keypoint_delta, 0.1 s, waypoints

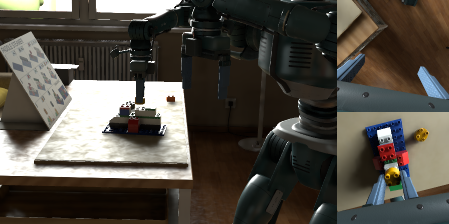R -79 401 1699, 0 100 1, 8 -1 100, 30. L 85 266 1225, 0 100 0, 61 0 -79, 110. Base. Camera 520, 1 25 97, 100 -2 0

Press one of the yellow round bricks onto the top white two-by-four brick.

R500501500503499529497500469 L500500500 B500500500
